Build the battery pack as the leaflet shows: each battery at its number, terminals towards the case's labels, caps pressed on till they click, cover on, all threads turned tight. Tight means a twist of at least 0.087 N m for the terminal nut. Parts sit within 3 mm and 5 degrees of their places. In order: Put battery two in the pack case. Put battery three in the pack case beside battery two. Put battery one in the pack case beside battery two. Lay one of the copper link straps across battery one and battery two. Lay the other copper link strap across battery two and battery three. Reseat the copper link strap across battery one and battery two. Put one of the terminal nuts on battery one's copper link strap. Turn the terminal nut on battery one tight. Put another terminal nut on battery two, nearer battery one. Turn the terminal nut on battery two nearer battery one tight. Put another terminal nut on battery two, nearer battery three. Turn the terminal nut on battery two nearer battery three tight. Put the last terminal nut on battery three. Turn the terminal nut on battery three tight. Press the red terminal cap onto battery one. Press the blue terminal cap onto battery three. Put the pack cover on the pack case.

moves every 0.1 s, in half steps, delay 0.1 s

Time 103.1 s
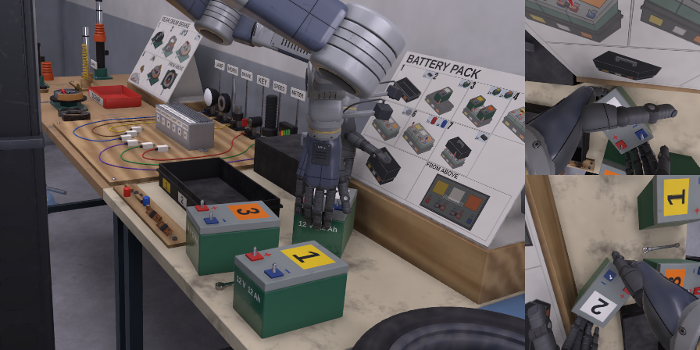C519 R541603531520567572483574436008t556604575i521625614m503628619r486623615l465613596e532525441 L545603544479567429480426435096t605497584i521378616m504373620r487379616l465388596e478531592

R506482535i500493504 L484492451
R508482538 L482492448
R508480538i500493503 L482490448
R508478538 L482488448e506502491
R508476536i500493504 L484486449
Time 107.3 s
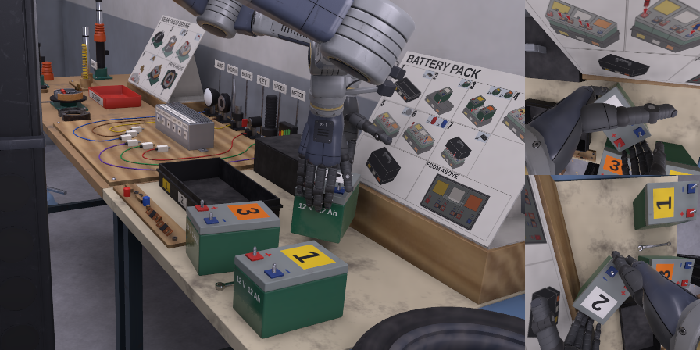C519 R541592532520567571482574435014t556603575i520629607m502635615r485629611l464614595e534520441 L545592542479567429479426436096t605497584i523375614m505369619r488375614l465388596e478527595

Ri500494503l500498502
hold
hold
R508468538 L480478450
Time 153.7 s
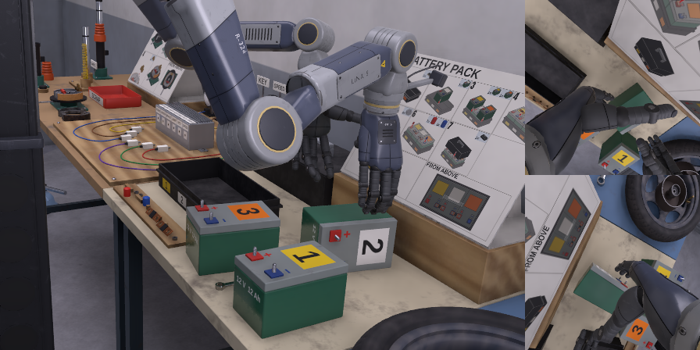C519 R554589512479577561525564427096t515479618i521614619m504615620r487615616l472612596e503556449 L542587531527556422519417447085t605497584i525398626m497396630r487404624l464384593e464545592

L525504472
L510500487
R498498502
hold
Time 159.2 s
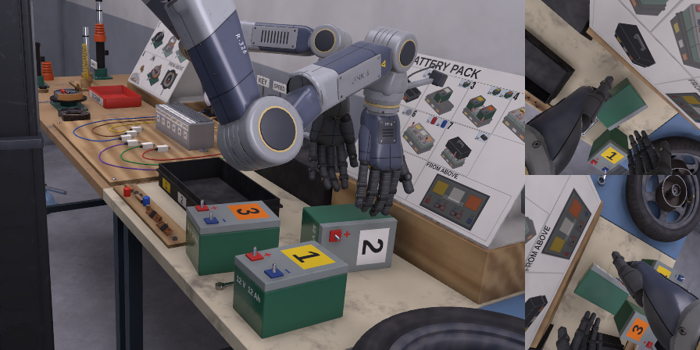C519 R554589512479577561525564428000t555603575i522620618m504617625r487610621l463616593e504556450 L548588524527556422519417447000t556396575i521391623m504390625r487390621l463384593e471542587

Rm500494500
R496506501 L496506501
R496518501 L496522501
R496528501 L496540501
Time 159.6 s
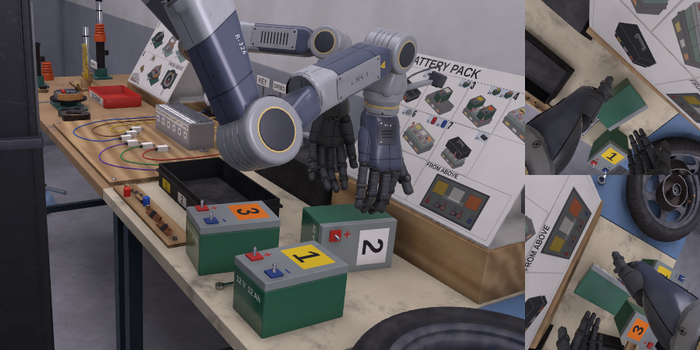C519 R554590512479577561525564428000t555603575i521610622m504610625r487610621l463616593e503556450 L548590524527556422519417447000t556396575i521391623m504390625r487390621l463384593e471542587

R496532501 L496552499
R496532501 L494558499
R495530503 L494556499e495508491
R495528505 L496552497498500500500
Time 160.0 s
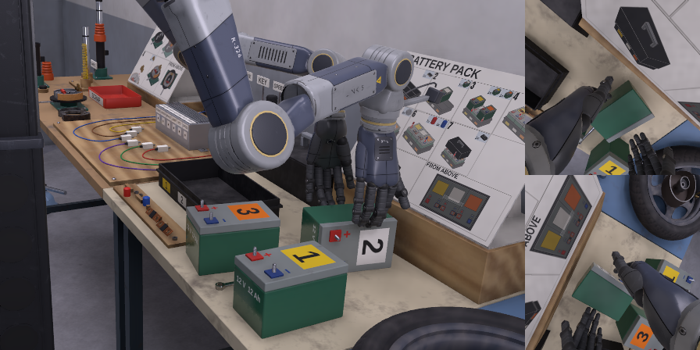C519 R554598513479577561525564428000t555603575i521610622m504610625r487610621l463616593e501558450 L547602524527556422519417447000t556396575i521391623m504390625r487390621l463384593e469545584

R495526507e498500498 L498546498
R495524505 L499538496
R495520505 L499530496
R495514505 L498520498
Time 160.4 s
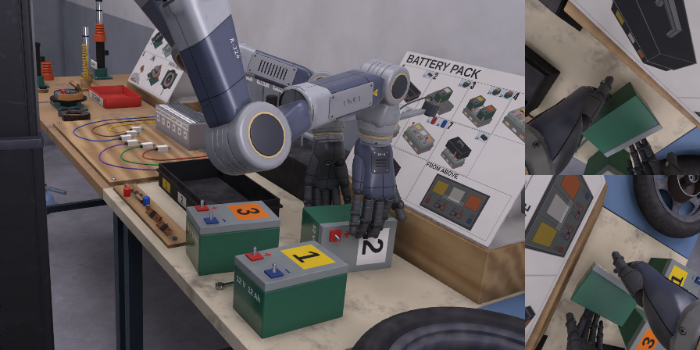C519 R553603514479577561525564428000t555603575i521610622m504610625r487610621l463616593e500558450 L548611523527555421518417448000t556396575i521391623m504390625r487390621l463384593e468547582

L498508500
hold
hold
R495498505 L499500496
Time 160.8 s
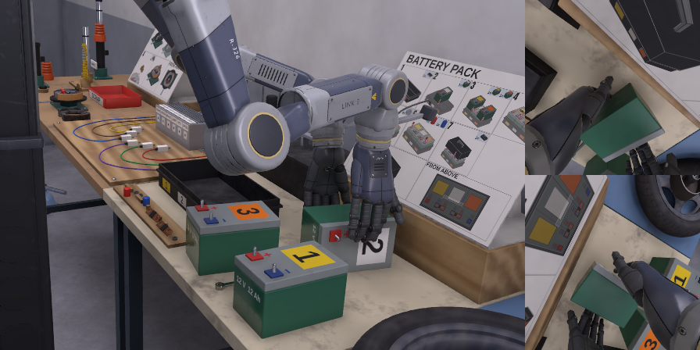C519 R553605514479577561525564427000t555603575i521610622m504610625r487610621l463616593e499558450 L548613523527555421518417448000t556396575i521391623m504390625r487390621l463384593e468547581

R494498511 L499502494
R494496513 L501500496
R494494513
R494492513m500496501 L498498502m500501500
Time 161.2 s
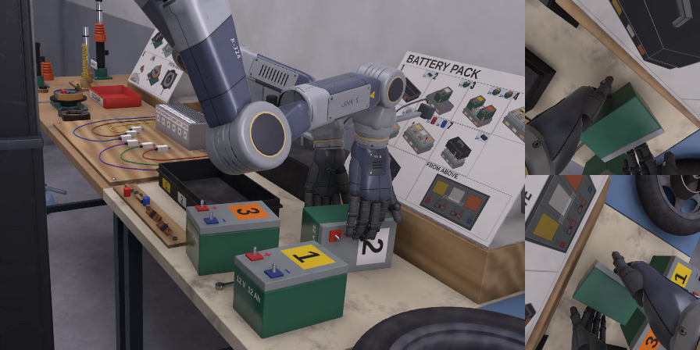C519 R552604516479577560525564427000t555603575i521611622m504613624r487610621l463616593e500558451 L548614522527556421518417448000t556396575i521391623m504389625r487390621l463384593e469547580

R491488515i501497501m500492502r500498501 L495498503498500498500m501502500
R491484519i501494502m501488503r500496501 L495498505496500497500m501503500
R490482523i501492503m501484503r501493502 L495498507494500497500m502503501
R488480526i500493503m501483503r501489503 L494496509m502503501
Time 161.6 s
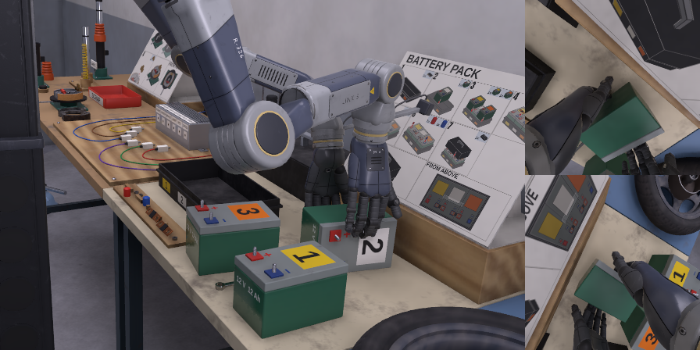C519 R552603517479577560524563427000t555603575i522613621m504615624r487613620l463616593e501558452 L548614523527554421518416449000t556396575i521391623m504390624r487390621l463384593e468548581

R487478528m500483503r501487503 L495494507496500499500i501498499m501504502
R487478530i498493503m499483503r500486504 L495494507494500499500m501506502
R487480530i498493503m498483503r500485504 L493494505494500497500i501498499m500508503
R485480528i498493503m498483503r499486504 L494492501i500496498m499511503
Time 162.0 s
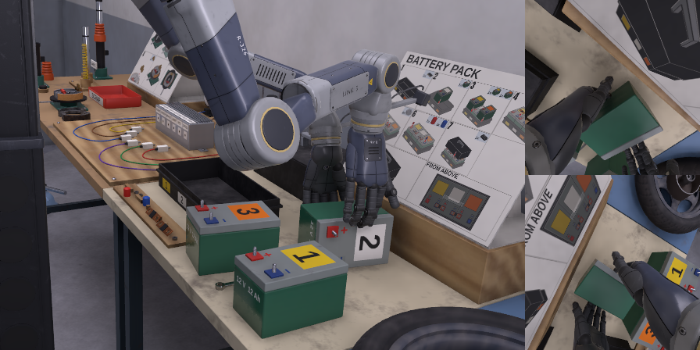C519 R551600521479578559525563426000t555603575i522611622m504613624r487610621l463616593e502557453 L547613526528553420518415450000t556396575i522389622m505387624r487390620l463384593e466548582

R486482526i498492503m498483502 L496490499i500495498m499514503
R486486524i499494502m499483502r500490503 L496488499i500495497m498517503
R488490522i500497501m500484502r501494502 L496488499i499498499r500502501
R489492518504500501500i501500500m501486502r501499501 L496490497i499503501r500503502
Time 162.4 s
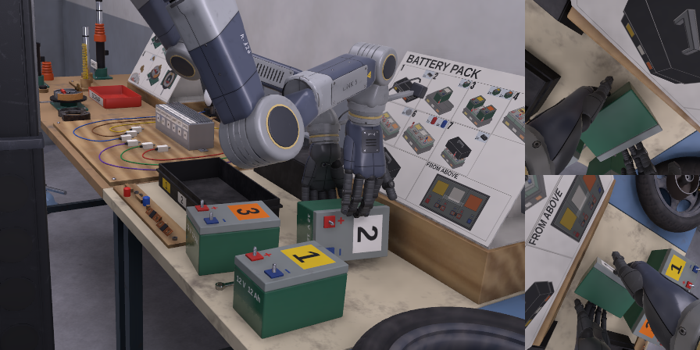C519 R550597524479578559525563426000t555603575i520607624m503608625r486605622l463616593e504556455 L547612527528553420518415450000t556396575i522385620m504387625r487389620l463384593e465549583

Ri502504499m502489502r502504499 Li500505503m499518503r500504502
Ri502507497m503491502r502507497 Lm500518503
Ri502507497m503491502r502508495 Lm501517503
Ri501504498m503486503 Lr500502500
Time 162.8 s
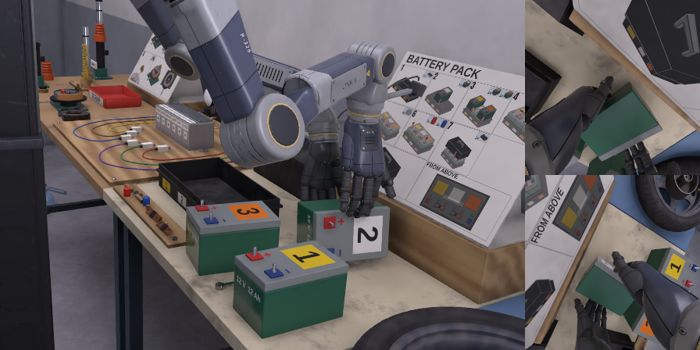C519 R550597524480578559525563426000t555603575i522614621m504615624r488613620l463616593e504556455 L546612528528553420517415450000t556396575i522389622m503389625r487392622l463384593e464549584

Ri500498501m502483504r500499499 Lm502514502r501500499
Ri498490505m500482504r498492503 Lm502513501r500498498
Ri498490504 Lm502511501
R492502509r499496503 Lr500498500
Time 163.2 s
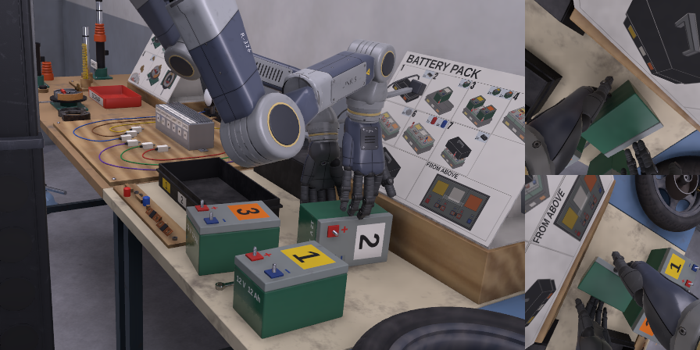C519 R550596524480578559525562426000t555603575i522608623m508620622r487610620l463616593e504556455 L546612528528553420518415450000t556396575i522389622m505391625r487391620l463384593e464549584

R493502505r500500501 Lm500510501
R494500501 L499498496496500497500m499510501
R496500497 L498504500
R497500493 L498508502492500497500m498510501
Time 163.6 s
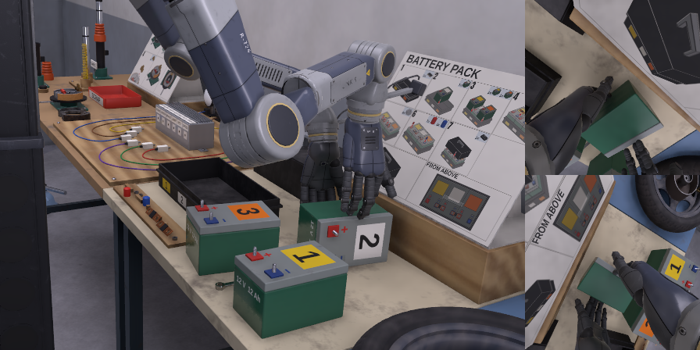C519 R550596524480578559526563426000t555603575i521605624m507617623r487610621l463616593e504556455 L546612528528552419517415451000t556396575i522389622m504391625r488390621l463384593e464549584

R498498489m499485504 L495510503490500496500m499507502
R501498484m500486503 L496508499490500496500m499503502
R506498477m500487502e498500486 L500506490m501499502
R509504469502500500500m500494501e497500483 L503502480m502496501
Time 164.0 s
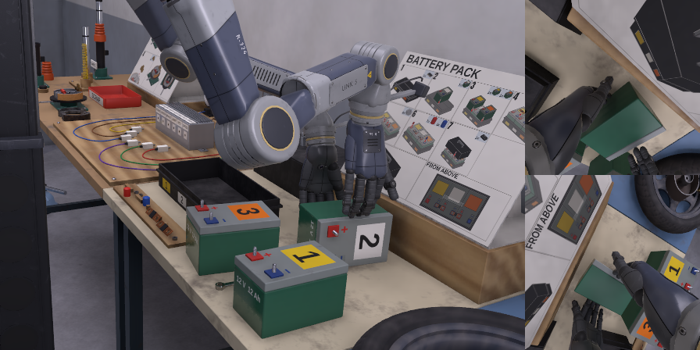C519 R550596521479577560525564427000t555603575i521605624m507602627r487610621l463616593e503557454 L546614529529548417516412455000t556396575i522389622m503395625r488390621l463384593e462550584

R510514463500496500500 L504500474496498499500m503494500
R510522461500494500500m500499500 L505500470m504496500
R510522463 L504500466496498497500i499502501m503501501
R509520467500496500500 L504500462494496497500i499505502m503508502r499501500e510498491
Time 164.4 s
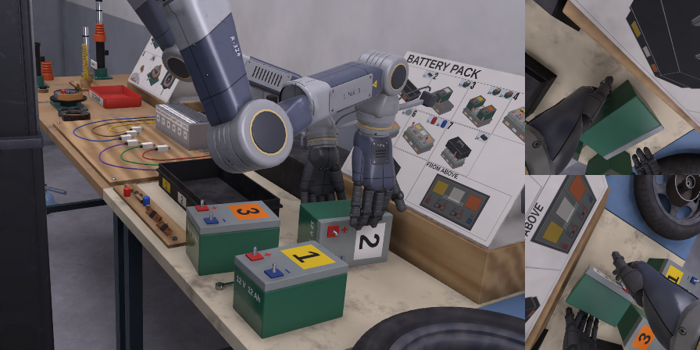C519 R553600514477577560527564428000t555603575i521605624m507599627r487610621l463616593e501557450 L547614527529549418517413454000t556396575i522387621m505383624r488389620l463384593e464550582

R509518471500496500500 L505502458i499508503m501515503r499504501
R506516477 L506502463494498497500i498509504m500515503r498505501
R500516488500498500500 L506498464494496497500
R499512496 L503496468i498507503m501512502r500499500
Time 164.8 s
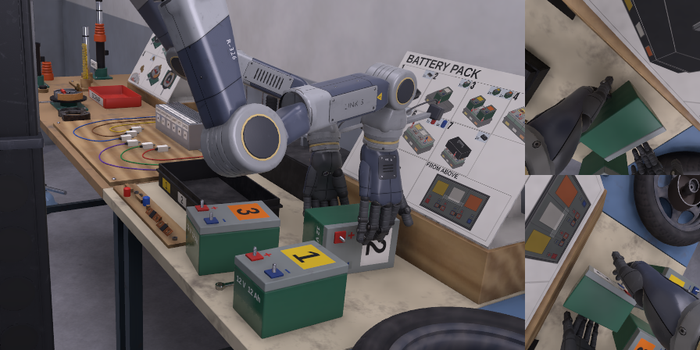C519 R555604508476577560529564429000t555603575i521605624m507599627r487610621l463616593e498558448 L548615521531549418517413455000t556396575i522391623m505389625r486393621l463384593e466549581

L503494472496498499500i498507502m501512502
R498500500 L502494478496498499500i498506502m501512502
Li498501500m500511502r501499500
L500494486i499496499
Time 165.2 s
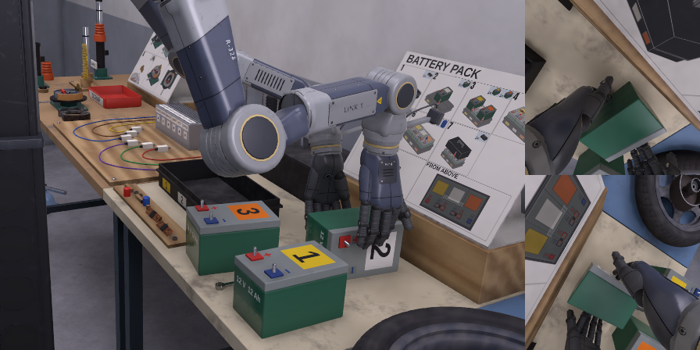C519 R555605508476577559529564429000t555603575i521605624m507600627r487610621l463616593e498558448 L549615518533548419519413455000t556396575i521394624m506392625r487391621l463384593e467549579

Li500493497
Li501493497
R497498506 L502496488496498497500i502493497
R495498515502496500500 L502496490496496497500i502496498
R494500521502494500500 L502496490496494497500i501500500
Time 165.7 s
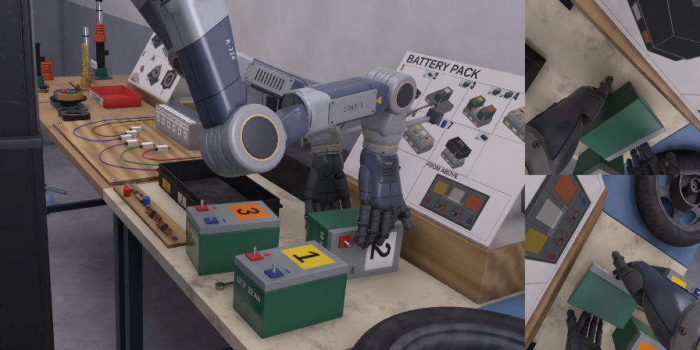C519 R555605509476577559529564429000t555603575i521605624m507601626r487610621l463616593e498558448 L549614518533549419519413455000t556396575i521389622m506391625r487390621l463384593e467549579

R492502521 Li500502501
R491502521 L502496490494500499500
R490500523
R488498522m501490502 L502498490494500497500
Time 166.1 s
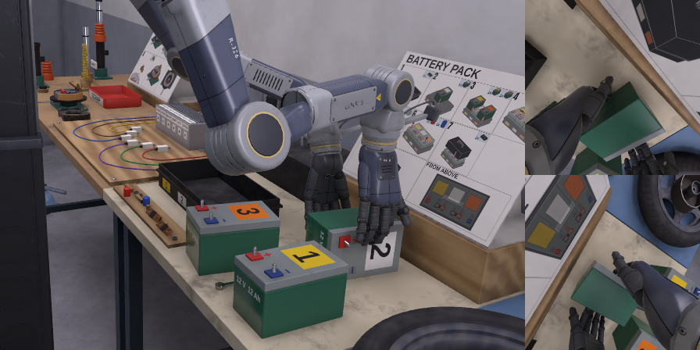C519 R554605511475578558531563429000t555603575i521608623m506608625r487610621l463616593e500558449 L549614518535549420520413455000t556396575i522390622m506391625r487390621l463384593e467549579

R488498522 L501496492
R488496524
R488492524m502485503r500497501 L499496494492500497500
R488490526m502485504r500495502
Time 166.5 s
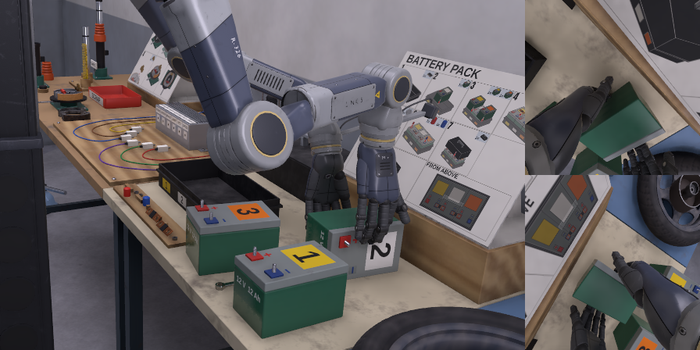C519 R554604512475579557531562428000t555603575i521612621m505613623r487612620l463616593e501558450 L549614518535549420520413455000t556396575i522389622m505391625r487390621l463384593e467549579

R485488528r500491503 L499494496
R486486526r499488504
R486488522r499484505 L497496491493500495500
R487492518r498483505 Li499501501
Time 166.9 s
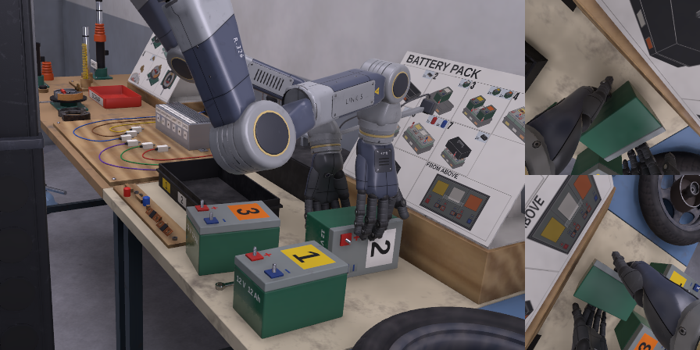C519 R554603514475578557531562428000t555603575i522613621m507615624r488613620l463616593e501557451 L549614519535548420520413456000t556396575i522389622m505390625r487390621l463384593e466550579

Rr498483504 L500496490i499502501
Li499503501
Rm500484503 Li499503501
Rr498485503 Li499503501
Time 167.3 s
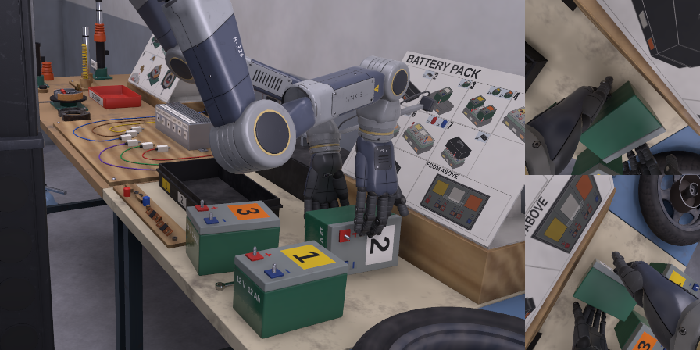C519 R553602514475578557532562429000t555603575i521610622m507612625r487609621l463616593e501557451 L549614519535548420520412456000t556396575i521390622m505390625r487390621l463384593e465550579

R487498518m501484502 L500494490494498497500i500504501
R484496522506496503500r499486503 L500494490492496497500i500507503
R484494526506494503500m501484502r500487503 L500494490493496495500
R483492528m501484503r501489503 L499492492i501507503
R483490530r501491503e510496504 L499490494
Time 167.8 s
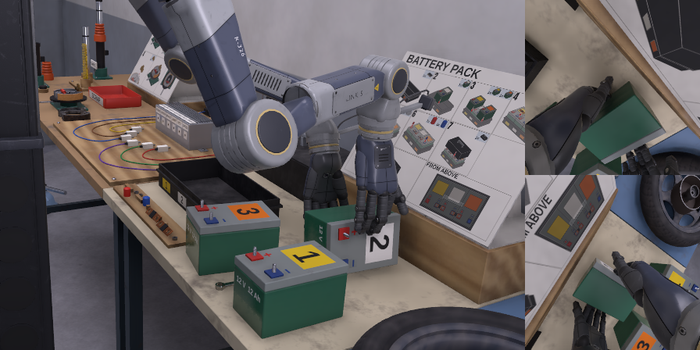C519 R553601515474578556533562429000t555603575i521610623m506611625r486608621l463616593e502557451 L549614520537548420521412457000t556396575i521391623m505390625r487390621l463384593e465550580

R483490532r502492503 L499490494492500497500i501505502
R483490532r502493503 L498488498i500504501
R481490531r502494502 L496486501493500495500i499503501
R481490531r501495501 L495484503m500513502
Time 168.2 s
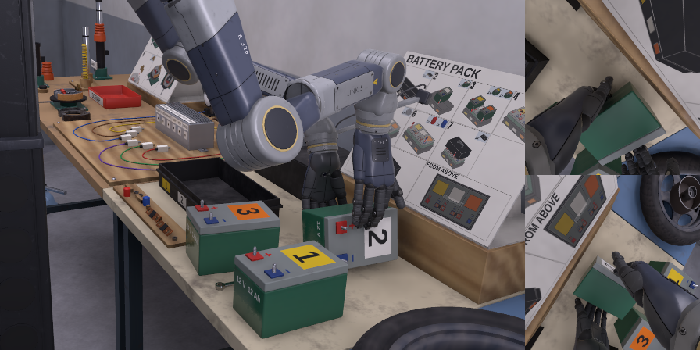C519 R552599517474579556533562429000t555603575i521610623m506612625r488609621l463616593e504556452 L548614520537547420521412458000t556396575i522390623m506389625r487390621l463384593e463551580

R481488529r500495500 L495482505496500497500i498501501
R484490526r499497500 L495482505i499499499
R484492522r498498499 L495484503i500497499m500513502
Rm500484502r497500499 L498490502i501499499
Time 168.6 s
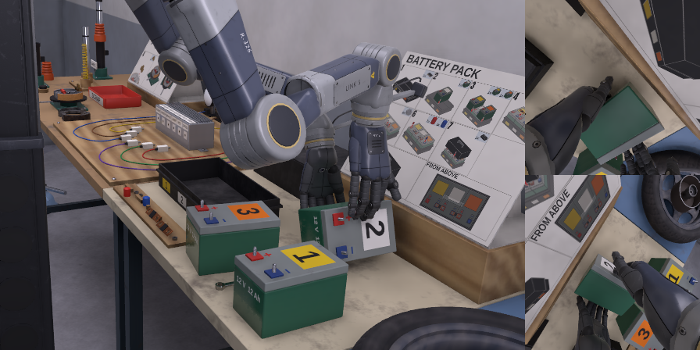C519 R550597521473578556533562429000t555603575i521608623m507611625r488608621l463616593e505556453 L547612523538546420520411458000t556396575i521390622m506390625r487390621l463384593e461552582

R490498514r497502499 L498492500i501500500
Rr498504500 Li501501501
Ri500498501r501503501 Li500502501
Rr502500501 Li500501501
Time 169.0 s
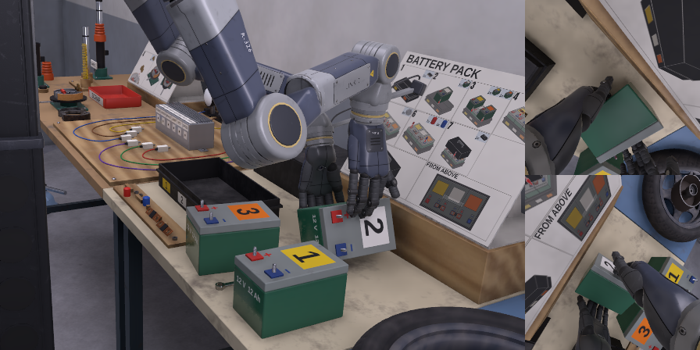C519 R550596522473578557533563429000t555603575i521608623m507611625r485611620l463616593e505556453 L546612523538546419520411459000t556396575i522389622m506390625r487390621l463384593e460552582

R490500513504498501500 L500494498498496498500
R489498516504492501500m500483503 L498494498498492500500i500502501
R486496522506490503500 L498496502496490499500i500501500
R483492528506494503500 L495498505494494497500
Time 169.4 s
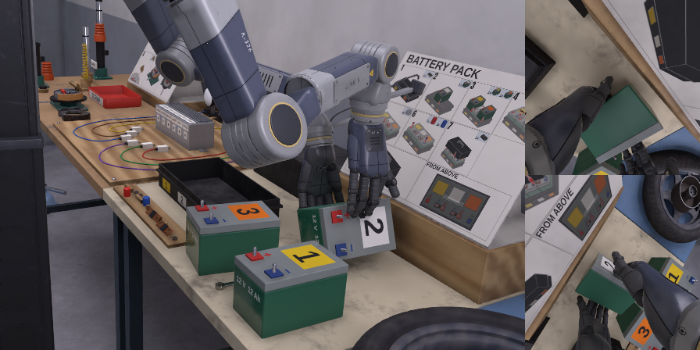C519 R550596522472578556535562430000t555603575i521608623m506611625r487610621l463616593e505555454 L546612523540546421521411459000t556396575i522389622m506390625r487390621l463384593e460553582

R483490532 L493496507493498495500e487504508
R483492532m501483502 L492492509i500501501
R483492530i500498501 L492486513i500502501
R483492528 L489482516500500500500i500505502
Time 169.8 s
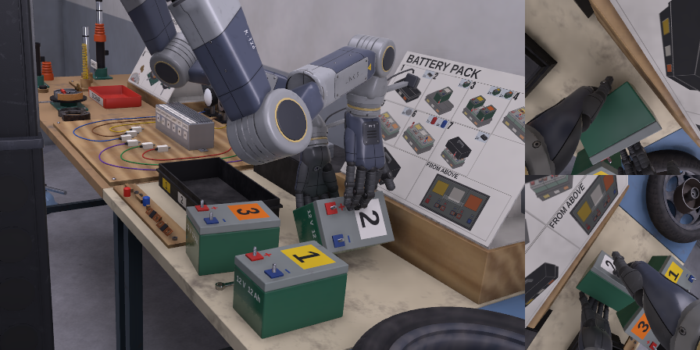C519 R548594526471578555536562431000t555603575i521606624m506607626r487610621l463616593e507555456 L545612525543543420520410462000t556396575i522390622m506390625r487390621l463384593e456554583

R482494525 L489478520504500503500i499505502
R482496523 L489476520508500503500i499507503
R482496525 L489478520510500504500
R481496527 L489482518508500503500
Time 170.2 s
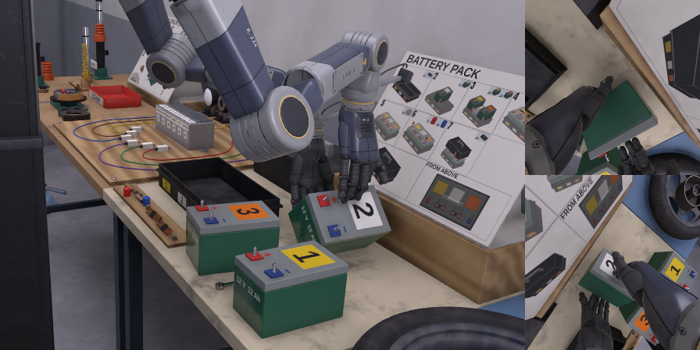C519 R545593530471578555536563431000t555603575i521605624m507602626r487610621l463616593e508554458 L543610530542547422522412459000t556396575i521390622m506392625r487390621l463384593e454554585

R482500525 L491486515508500503500i500506502m500509501
R484502522 L495490507508500503500i501504502
R488502514 L498490502506500503500i501503501
L501490496504502501500i501501501
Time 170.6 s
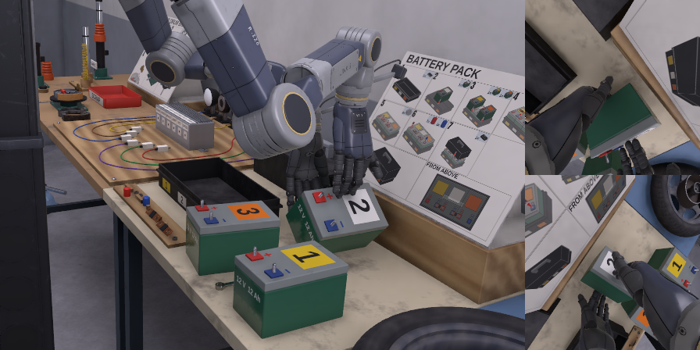C519 R543592534471578555536563431000t555603575i521605624m507601626r487610621l463616593e508554460 L541609534540553425526415454000t556396575i521391623m506394626r487390621l463384593e454554586

Li501501501
L500490498500500498500
Li500504502
Li499505502
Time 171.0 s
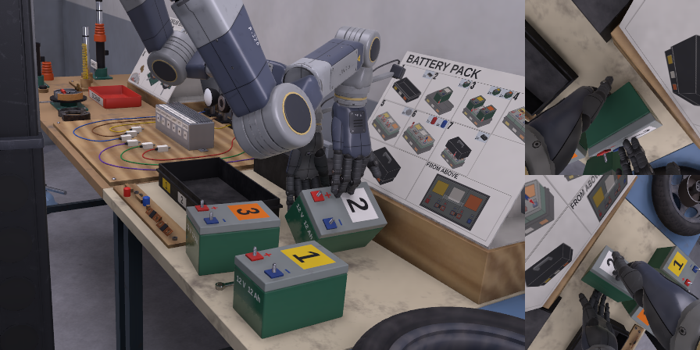C519 R543592535470577556536563432000t555603575i521605624m507597626r487610621l463616593e508554460 L540609534539555426526416452000t556396575i522389622m506392626r487390621l463384593e454553586

R495500503 Li499507503
Li498508503
Rm500497501 L501492496i499508503
R496498499 L498494500502500500500i499508503
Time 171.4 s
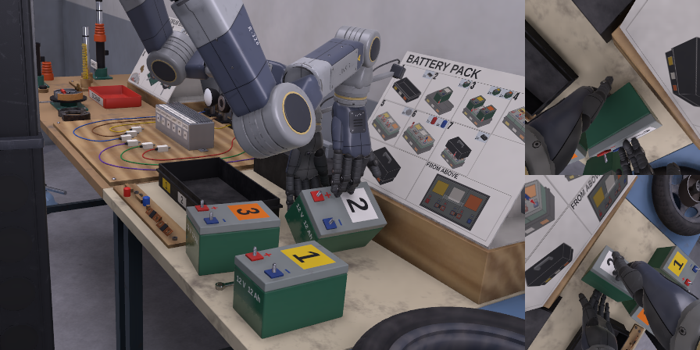C519 R543592535470577556536563432000t555603575i521605624m507597626r487610621l463616593e508554460 L540609535540555426526416452000t556396575i521390622m506393626r487390621l463384593e454553587

R496490497e507496495 L495500503504500503500
R499482492 L495506505506500503500i500506502
R504476487 L495512507508500503500i501501500
R507472485 L495518507510500504500i501495498
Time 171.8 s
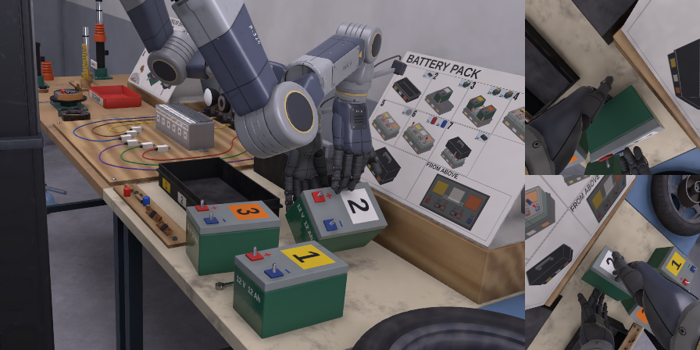C519 R543589534470577556536564432000t555603575i521605624m507595627r487610621l463616593e509553459 L540610536539557428527418450000t556396575i521398625m506401627r487390621l463384593e455553587

R507472485 L495520505510500504500i501493497
R507476485 L498518502508500503500i501493497e516490501
R504480487 L498514498508500503500i501493497
R502484488 L501508496508500503500i501493497
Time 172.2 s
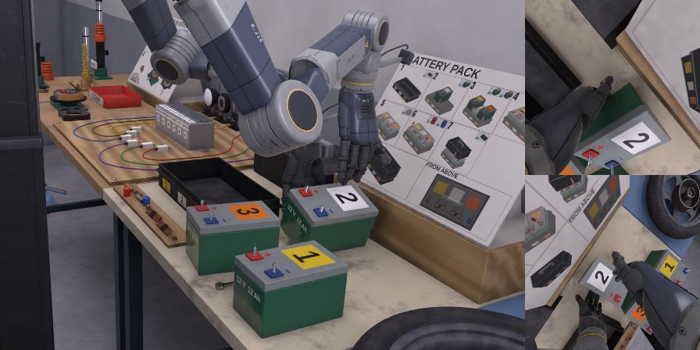C519 R545584531470577557536564432000t555603575i521605624m507594627r487610621l463616593e510552458 L539617538537563432530423444000t556396575i522389622m506394626r487390621l463384593e456552586

R499490492 L501504496508500503500i500493497r500501500
R497494495 L500500498508500503500i500497498r500503500
L498496500i499504502r499506501
L498496502i499509504r500508502
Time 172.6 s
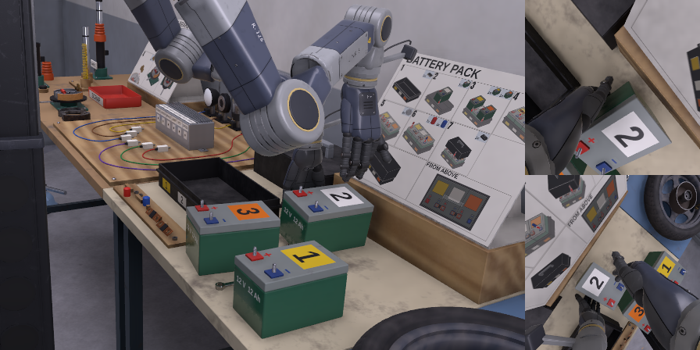C519 R545582530470577557536564432000t555603575i521605624m507594627r487610621l463616593e511552458 L539619538535567435532426441000t556396575i522384620m506390625r487387620l463384593e459551585

R498500500 L495494505i499507503r500511503
L495494507i499508503r500511503
L495492507i499507503r501510503
L492490509i499507503r501508503
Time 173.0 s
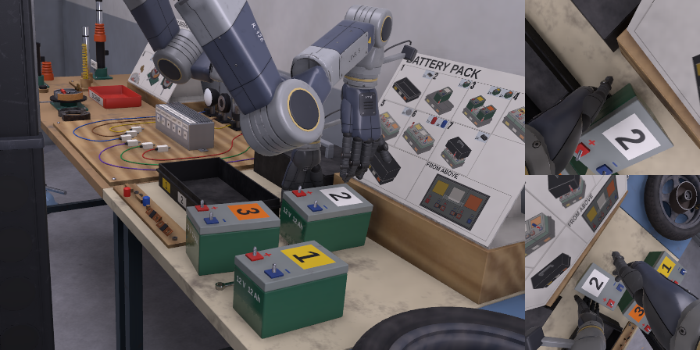C519 R546582530470577557536564432000t555603575i521605624m507594627r487610621l463616593e511552458 L538620539535567435532426441000t556396575i521391623m506393626r487392621l463384593e458552585

L492488511i499507503r502506503
L492486511i500504502r501502502
L490484509i501496499r500495499
L493472507502500502500i501493498r499493497
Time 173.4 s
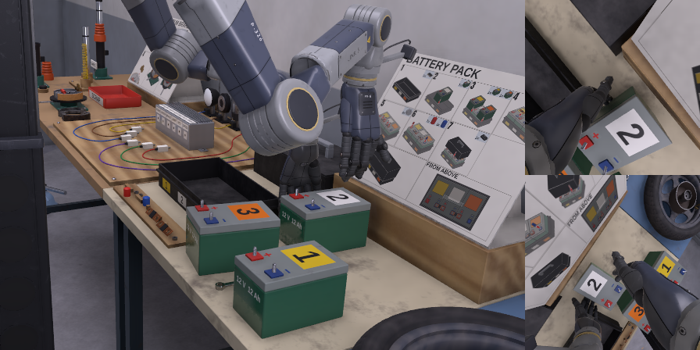C519 R545582530470577557536564432000t555603575i521605624m507594627r487610621l463616593e511552458 L537618541535567435532426441000t556396575i521397625m506401627r488397624l463384593e456552587

L495456505i501494498
L497442504i500497499e507488517
L498444502i500498499e509486518
L496468499r500499500
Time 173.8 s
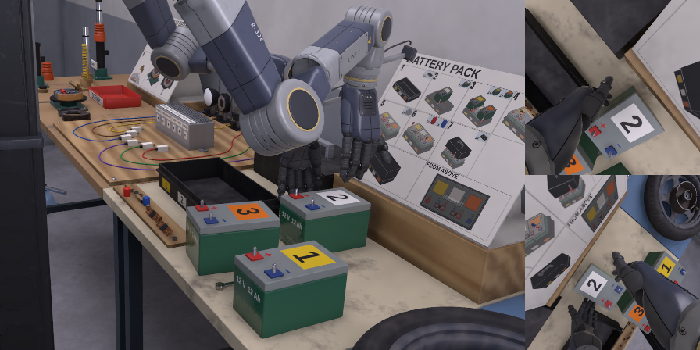C519 R545582530470577557536564432000t555603575i521605624m507594627r487610621l463616593e511552458 L537607542535568436532427440000t556396575i522391623m506403627r487391621l463384593e456551589

hold
hold
hold
Re518486487
R498498500e535472471
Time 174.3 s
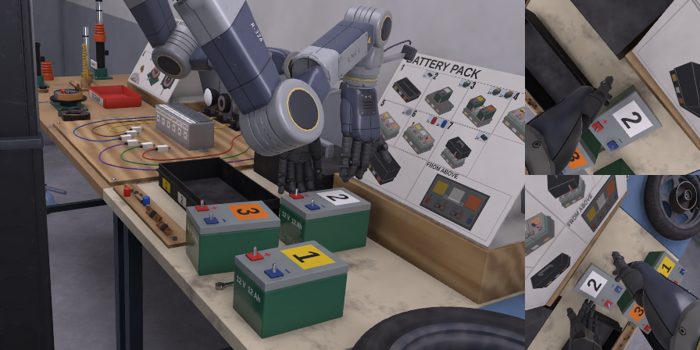C519 R545582530470577557536564432000t555603575i521605624m507594627r487610621l463616593e512551457 L536605542535568435532427440000t556396575i521393624m506403627r487390621l463384593e456550590

Re542462466
Re544458467
Re544452469
Re543446473
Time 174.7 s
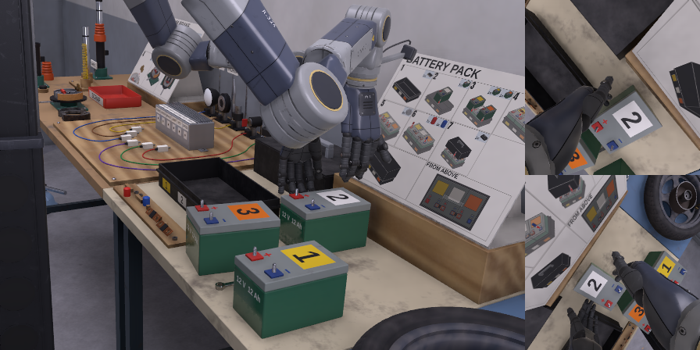C519 R545582530470577557536564432000t555603575i521605624m507594627r487610621l463616593e519545451 L536605542535568435532427440000t556396575i521393624m506403627r487390621l463384593e456550590

Re544440477
Re544438481
Re541434484
Re538428490
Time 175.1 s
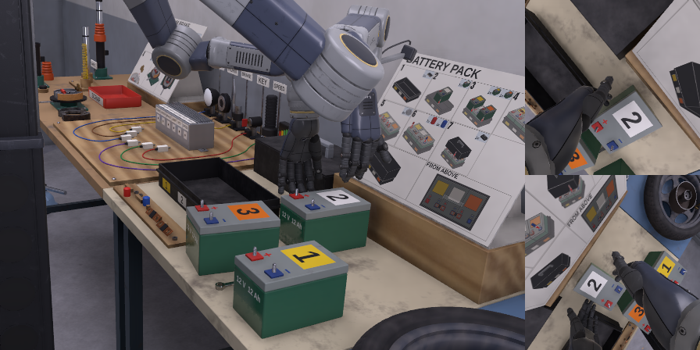C519 R545582530470577557536564432000t555603575i521605624m507594627r487610621l463616593e529532445 L536605542535568435532427440000t556396575i521393624m506403627r487390621l463384593e456550590

Re535424496
Re526440500
hold
hold
